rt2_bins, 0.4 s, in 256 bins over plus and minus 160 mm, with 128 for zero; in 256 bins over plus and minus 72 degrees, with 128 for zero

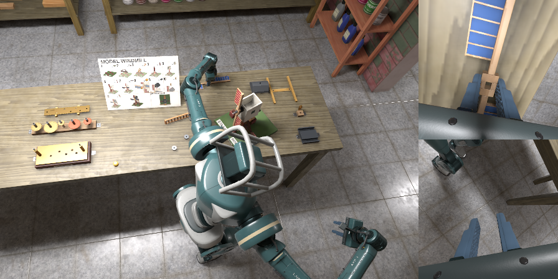R 402 -341 207, 0 44 -90, 59 72 35, 28. L 328 723 15, -1 1 -100, 27 96 0, 23. Base. Camera -290 -271 1472, 27 38 -88, 89 -45 7

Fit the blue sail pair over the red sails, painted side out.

0 128 128 128 128 128 128 191 127 126 139 128 128 128 255 128 128 128
